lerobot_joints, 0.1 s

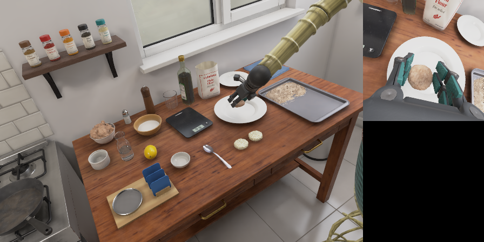R joints 108 71 39 123 30 62 -73, 650 -473 959, 54 -31 -79, -50 -87 0, 55. Torso joints 826. Base. Camera 292 495 1632, 48 -64 -60, -85 -49 -16
{"j1.pos": 107.6, "j2.pos": 70.9, "j3.pos": 38.5, "j4.pos": 123.0, "j5.pos": 30.4, "j6.pos": 61.6, "j7.pos": -73.3, "grip.pos": 49, "t1.pos": 825.9, "forward.pos": 0.0, "left.pos": 0.0, "turn_left.pos": 0.0}

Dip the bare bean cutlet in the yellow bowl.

{"j1.pos": 107.5, "j2.pos": 70.4, "j3.pos": 38.6, "j4.pos": 122.8, "j5.pos": 30.5, "j6.pos": 61.7, "j7.pos": -73.1, "grip.pos": 49, "t1.pos": 826.0, "forward.pos": 0.0, "left.pos": 0.0, "turn_left.pos": 0.0}
